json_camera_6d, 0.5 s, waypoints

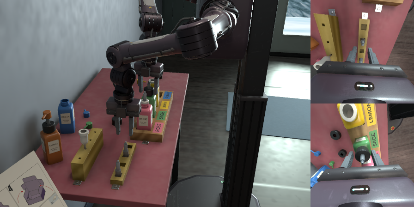R -28 -55 1469, -1 89 45, 95 16 -29, 55. L -107 96 1230, -2 89 45, 99 8 -13, 34. Base. Camera 762, 1 -89 -45
{"right": {"position": [-0.028, -0.055, 1.469], "rotation": [0.326, -0.418, 0.848, 0.945, 0.158, -0.286], "gripper": 0.055}, "left": {"position": [-0.107, 0.096, 1.230], "rotation": [0.155, -0.442, 0.884, 0.988, 0.084, -0.131], "gripper": 0.034}, "base": [0.000, 0.000, 0.000]}

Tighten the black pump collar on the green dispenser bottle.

{"right": {"position": [-0.029, -0.054, 1.469], "rotation": [-0.679, -0.340, 0.650, 0.734, -0.294, 0.612], "gripper": 0.055}, "left": {"position": [-0.108, 0.096, 1.229], "rotation": [0.141, -0.444, 0.885, 0.990, 0.073, -0.121], "gripper": 0.034}, "base": [0.000, 0.000, 0.000]}
